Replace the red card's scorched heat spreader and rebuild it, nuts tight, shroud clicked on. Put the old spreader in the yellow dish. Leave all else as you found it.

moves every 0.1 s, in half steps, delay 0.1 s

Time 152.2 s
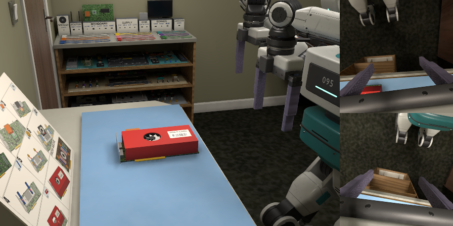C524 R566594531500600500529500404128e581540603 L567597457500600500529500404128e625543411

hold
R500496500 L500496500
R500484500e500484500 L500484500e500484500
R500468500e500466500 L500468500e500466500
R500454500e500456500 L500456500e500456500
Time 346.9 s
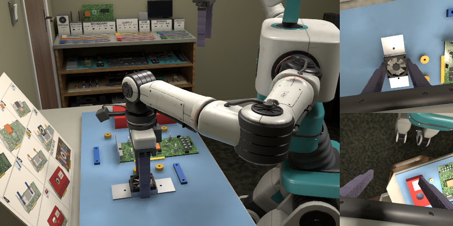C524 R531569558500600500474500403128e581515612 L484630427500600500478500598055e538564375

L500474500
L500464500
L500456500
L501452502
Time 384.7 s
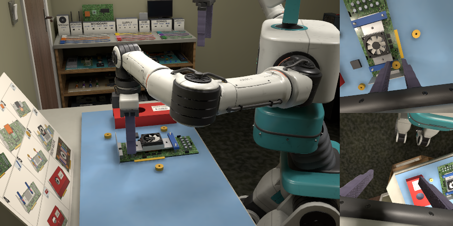C524 R531569558500600500474500403128e581515612 L474624463500600500532500405032e512560399

L500500500500390500500
L500500500500390500500
L500500500500390500500
L500500500501390502500e503492497
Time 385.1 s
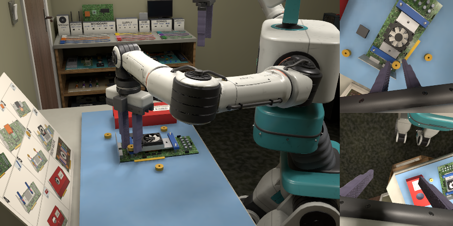C524 R531569558500600500474500403128e581515612 L474624463500600499592500461032e512559399

L500500500501390502500
L500498500502388499500
L500500500502388499500
L500500500500390500500
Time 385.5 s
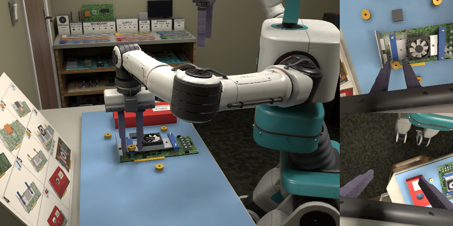C524 R531569558500600500474500403128e581515612 L474624463500600500590500543032e512558399

L500500500500390500500e502492499
L500500500500390500500
L500500500500390500500
L500500500500390500500
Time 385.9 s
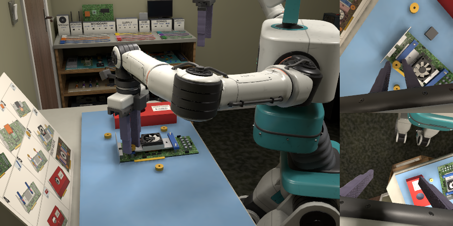C524 R531569558500600500474500403128e581515612 L474624463500600500528500596032e513557399

L500500500500390500500
L500500500500390500500e502490499
L500500500500390500500
L500500500500390500500
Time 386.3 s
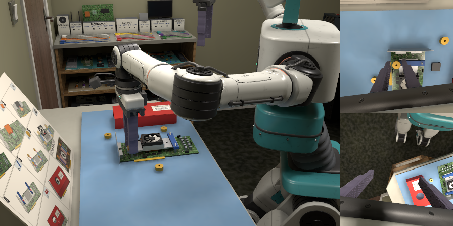C524 R531569558500600500474500403128e581515612 L474624463500600500446500584032e513556399

L500500500500388500500
L500500500500388500500
L500500500500398500480e501490502
L500500500500438500500
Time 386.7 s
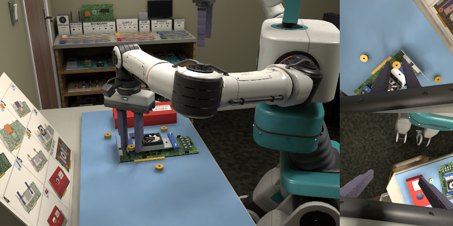C524 R531569558500600500474500403128e581515612 L474624463500600500401500516032e513555399

L500500500500478500500
hold
hold
hold
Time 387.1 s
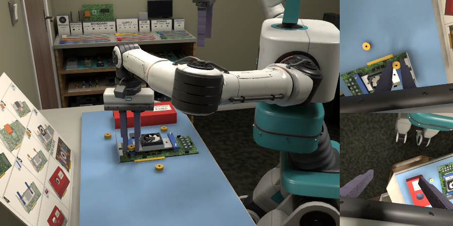C524 R531569558500600500474500403128e581515612 L473624463499600500400499498020e513554399

hold
L500500500499548498500
L500500500499594498500
L500500500500608500500
L500500500500610500500
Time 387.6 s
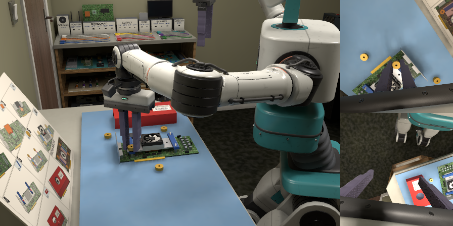C524 R531569558500600500474500403128e581515612 L473624463500600500414500551020e513556399

L500500500500612500500e500500500
L500500500500610500500
L500500500500610500500
L500500500500610500500
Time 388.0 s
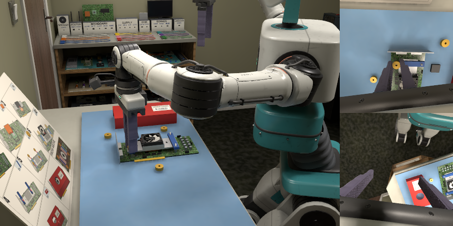C524 R531569558500600500474500403128e581515612 L473624463500600500481500598020e513556399

L500500500500610500500
L500500500500612500500e500500500
L500500500500612500500
L500500500500610500500
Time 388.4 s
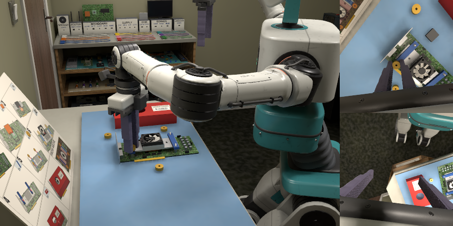C524 R531569558500600500474500403128e581515612 L473624463500600500562500579020e512557399

L500500500500610500500
L500500500500610500500e500500500
L500500500500610500500
L500500500500610500500
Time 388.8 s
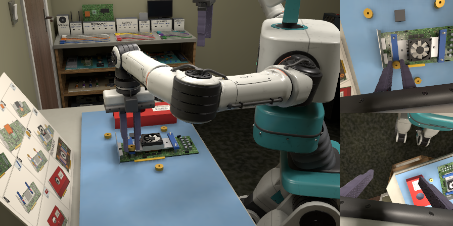C524 R531569558500600500474500403128e581515612 L473624463500600500600500507020e512558399

L500500500500612500500
L500500500500612500500
L500500500500610500500e500500500
L500500500500610500500
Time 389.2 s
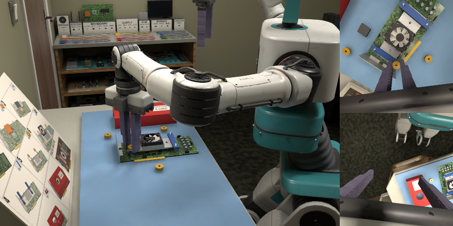C524 R531569558500600500474500403128e581515612 L474624463500600500571500430020e512559399

L500500500500610500500
L500500500500610500500
L500500500500610500500e500498500
L500500500500612500500
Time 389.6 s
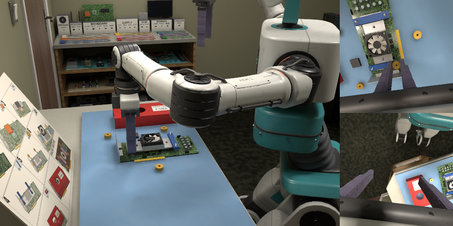C524 R531569558500600500474500403128e581515612 L474624463500600500495500400020e512560399

L500500500500612500500
L500500500500602500512
L500500500500562500500
L500500500500522500500
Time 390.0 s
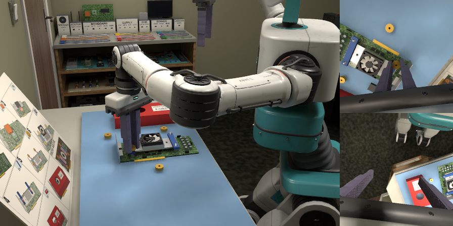C524 R531569558500600500474500403128e581515612 L474624463500600500432500427020e512561399

hold
hold
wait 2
L500500500500452500500e503494497
L500500500500406500500
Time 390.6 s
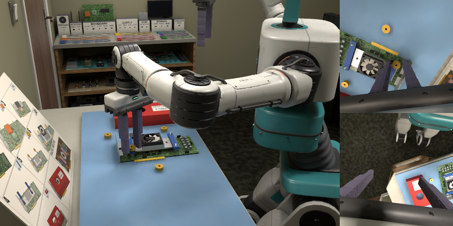C524 R531569558500600500474500403128e581515612 L474624463500600500434500425032e512560399

L500500500500392500500
L500500500500390500500
L500500500500388500500e503492497
L501500502500390500500
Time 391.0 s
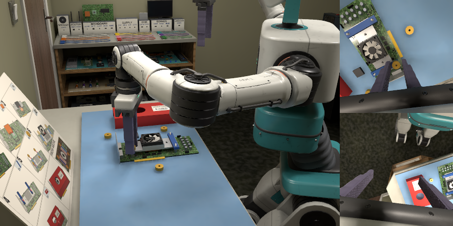C524 R531569558500600500474500403128e581515612 L474624463500600500511500401032e512559399

L501500502500390500500
L500500500500390500500
L499500498501390502500
L499500498501390502500e503494497
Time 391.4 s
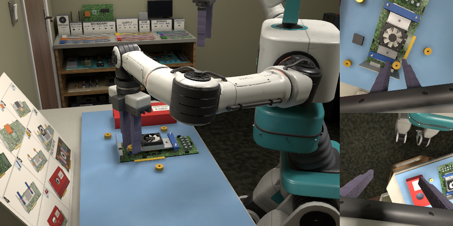C524 R531569558500600500474500403128e581515612 L474624463500600499582500442032e512559399

L500500500502390499500
L500500500502388499500
L500500500500388500500
L500500500500390500500e501488502
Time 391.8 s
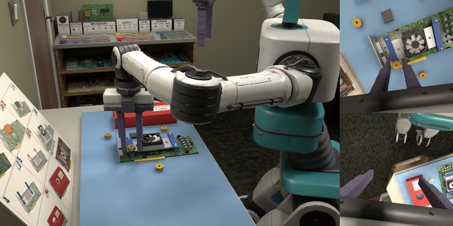C524 R531569558500600500474500403128e581515612 L474624463500600500597500524032e512559399

L501500502500390500500
L500500500500390500500
L500500500500390500500
L500500500500390500500
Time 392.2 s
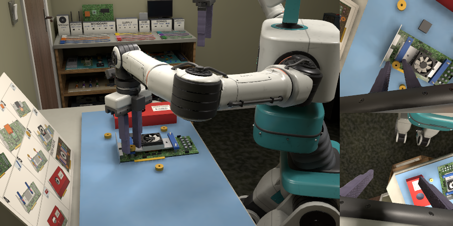C524 R531569558500600500474500403128e581515612 L474624463500600500547500588032e512557399

L500500500500390500500
L500500500500390500500e502492499
L500500500500390500500
L500500500500390500500
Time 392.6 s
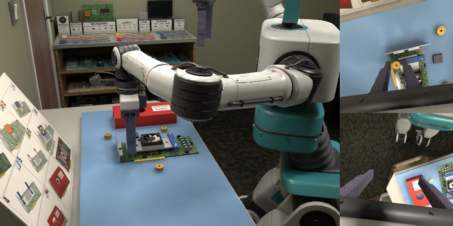C524 R531569558500600500474500403128e581515612 L474624463500600500465500594032e513556399

L500500500500390500500
L500500500500388500500e502492499
L500500500500388500500
L500500500500398500480
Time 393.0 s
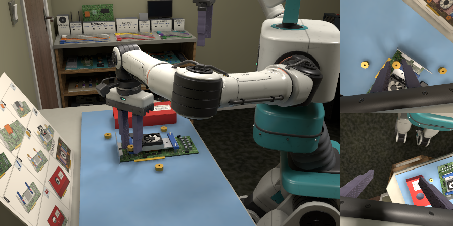C524 R531569558500600500474500403128e581515612 L473624463500600500407500536032e513555399

L500500500499438498500
L500500500499478498500
L500500500
hold
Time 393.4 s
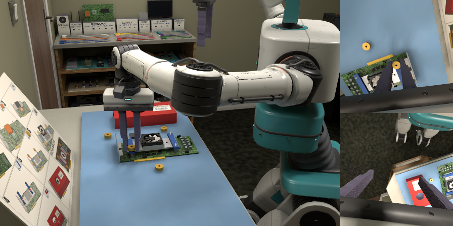C524 R531569558500600500474500403128e581515612 L473624463500600500400500497020e513555399

hold
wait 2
L500500500500548500500
L500500500500594500500
L500500500500608500500e500500500
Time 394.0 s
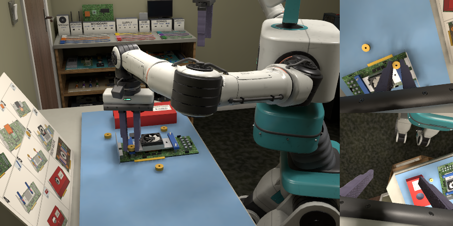C524 R531569558500600500474500403128e581515612 L473624463500600500403500523020e512556399

L500500500500610500500
L500500500500610500500
L500500500500610500500
L500500500500612500500e500500500
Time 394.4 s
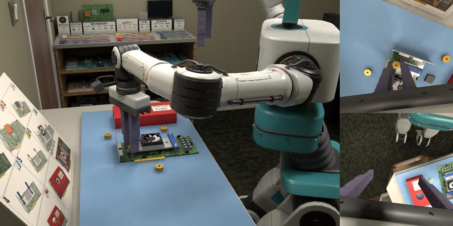C524 R531569558500600500474500403128e581515612 L473624463500600500452500587020e512557399

L500500500500612500500
L500500500500610500500
L500500500500610500500
L500500500500610500500
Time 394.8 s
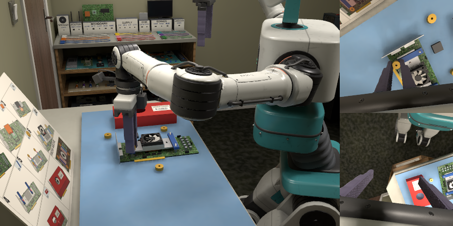C524 R531569558500600500474500403128e581515612 L473624463500600500534500594020e512557399

L500500500500610500500e500500500
L500500500500610500500
L500500500500610500500
L500500500500612500500
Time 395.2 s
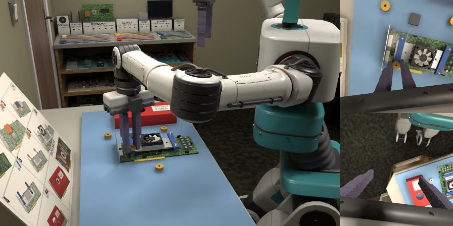C524 R531569558500600500474500403128e581515612 L473624463500600500593500538020e512558399

L500500500500612500500
L500500500500610500500e500500500
L500500500500610500500
L500500500500610500500
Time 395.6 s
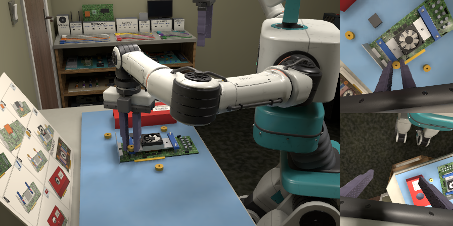C524 R531569558500600500474500403128e581515612 L473624463500600500589500455020e512559399

L500500500500610500500
L500500500500610500500e499498503
L500500500500612500500
L500500500500612500500
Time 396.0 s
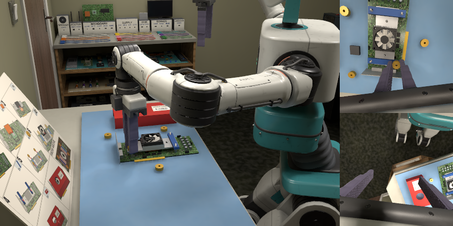C524 R531569558500600500474500403128e581515612 L473624463500600500526500403020e512560399

L500500500500610500500
L500500500500610500500
L500500500500602500512e500500500
L500500500500564500500
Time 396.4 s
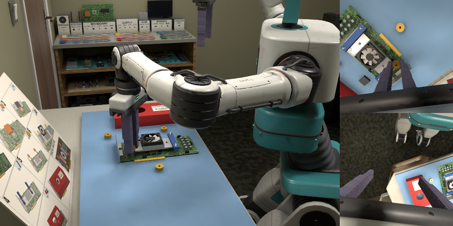C524 R531569558500600500474500403128e581515612 L473624463500600500445500416020e512561399

L500500500500522500500
hold
hold
hold
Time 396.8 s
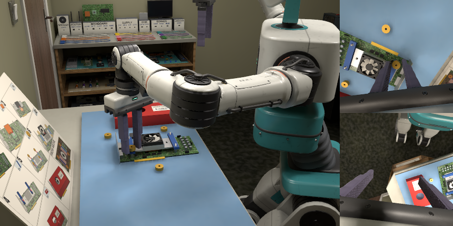C524 R531569558500600500474500403128e581515612 L473624463500600500431500428032e512560399

hold
L500500500500452500500
L500500500500404500500
L500500500500388500500e502490499
L500500500500386500500
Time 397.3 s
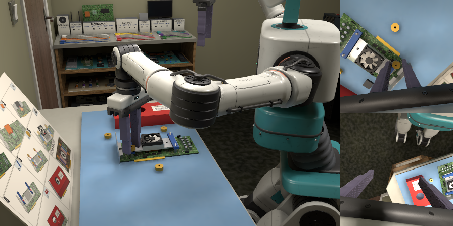C524 R531569558500600500474500403128e581515612 L473624463500600500471500404032e512560399

L500498500500386500500
L500500500500386500500
L500500500500386500500
L500500500500386500500
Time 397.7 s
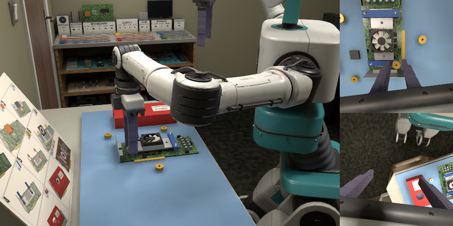C524 R531569558500600500474500403128e581515612 L473624463500600500554500416032e512559399

L500500500500386500500e503492497
L500500500500386500500
L500500500500386500500
L500500500500386500500
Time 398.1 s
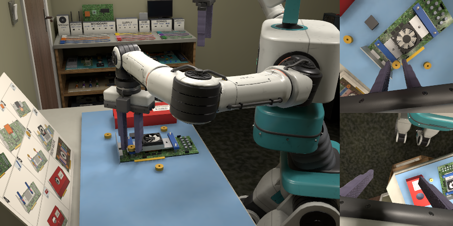C524 R531569558500600500474500403128e581515612 L473624463500600499599500488032e512558399

L500500500501386502500
L500500500501386502500e503492497
L500500500502386499500
L500500500502386499500
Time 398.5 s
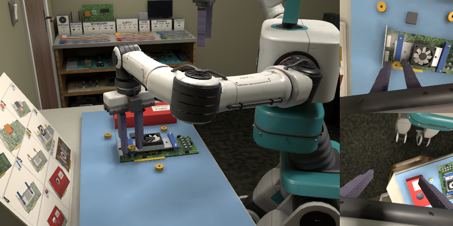C524 R531569558500600500474500403128e581515612 L473624463500600500573500568032e512557399

L500502500500386500500
L500500500500394500480e502492499
L500500500500434500500
hold
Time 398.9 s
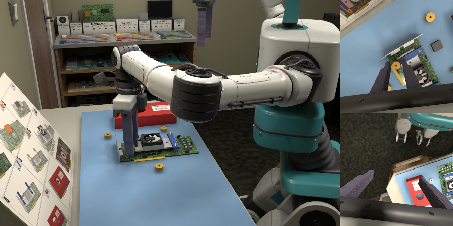C524 R531569558500600500474500403128e581515612 L473624463500600500502500600032e513557399

hold
hold
hold
hold
L500500500500548500500
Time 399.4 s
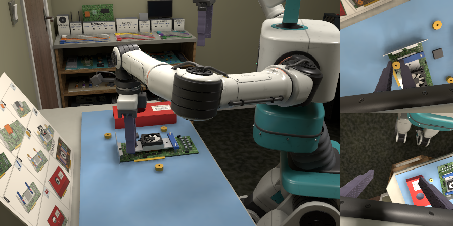C524 R531569558500600500474500403128e581515612 L473624463500600500498500600020e513557399

L500500500500596500500
L500500500500612500500
L500500500498612501500e500498500
L500500500498612501500
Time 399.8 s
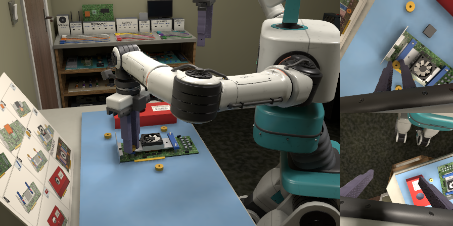C524 R531569558500600500474500403128e581515612 L473624463500600500570500572020e512557399

L500500500500614500500
L500500500500614500500
L500500500500614500500
L500502500500614500500e500502500
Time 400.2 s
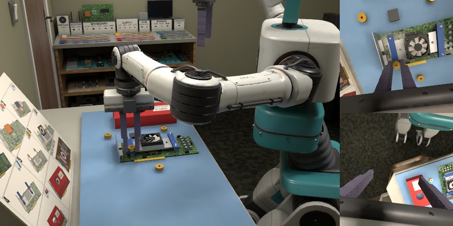C524 R531569558500600500474500403128e581515612 L473624463500600500600500493020e512559399

L500502500500614500500
L500504500500614500500
L500506500500612500500
L500506500500612500500e500500500
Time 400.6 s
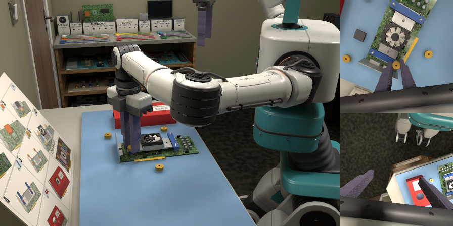C524 R531569558500600500474500403128e581515612 L473624463500600500559500419020e512560399

L500508500500614500500
L500510500500614500500
L500510500500614500500
L500512500500614500500
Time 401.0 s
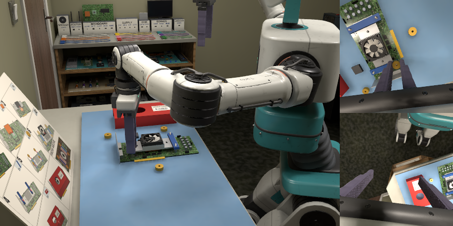C524 R531569558500600500474500403128e581515612 L473624463500600500477500403020e512560399

L500512500500606500500e500502500
L500512500500568500500
hold
hold
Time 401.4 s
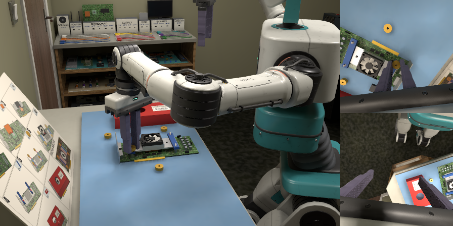C524 R531569558500600500474500403128e581515612 L473624463500600500433500425020e512560399

hold
L500506500
L500502500500504500512
L500500500
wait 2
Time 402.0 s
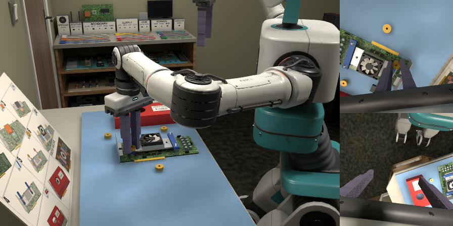C524 R531569558500600500474500403128e581515612 L473624463500600500433500426020e512560399

hold
hold
hold
L500494500
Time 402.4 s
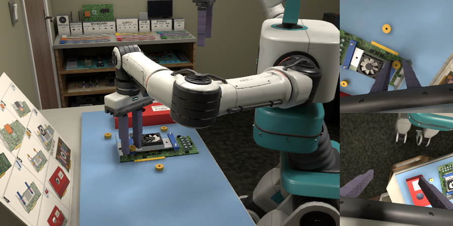C524 R531569558500600500474500403128e581515612 L473624463500600500432500427032e512560399

L500488500
L500480500
L501476502500496500500
L506474511500484500500
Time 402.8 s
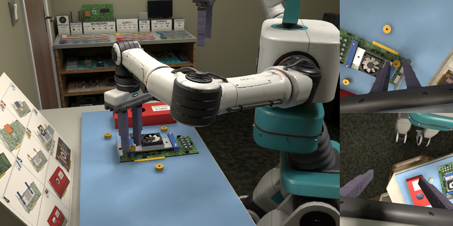C524 R531569558500600500474500403128e581515612 L474620463500600500433500426032e512559399

L513476523500468500500
L520486542500442500500
L528496556499420498500
L533502564499408498500e479482540
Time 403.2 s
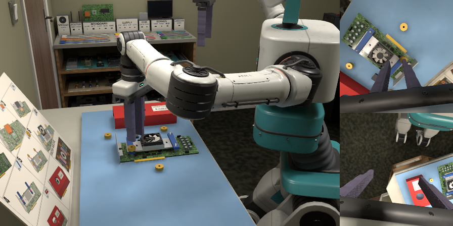C524 R531569558500600500474500403128e581515612 L478617472500600500469500405032e509557404

L536502567500400500500
L537500569500396500500
L537500569502396499500
L538500571502396499500
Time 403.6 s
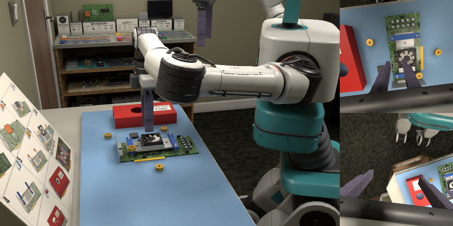C524 R531569558500600500474500403128e581515612 L486617487500600499544500410032e504553415

L538500571502396499500e485480555
L534500566500402500500e487480556
L531500559501412502500e491482550
L523512545502432499500
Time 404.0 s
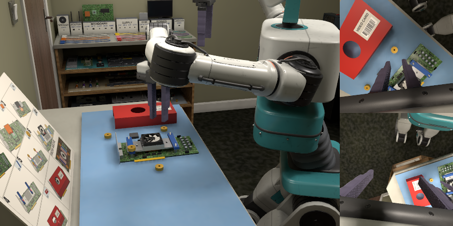C524 R531569558500600500474500403128e581515612 L493617502500600499593500463032e501549427

L516518530502456499500
L508514514502478499500
hold
hold
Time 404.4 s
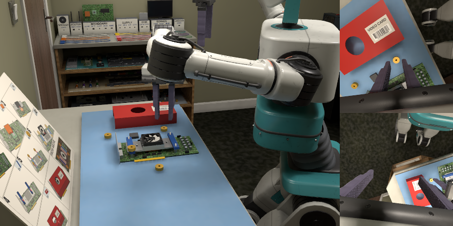C524 R531569558500600500474500403128e581515612 L495620506500600500599500483032e500549431

L500500500500500500500
hold
L500504500
L499522498
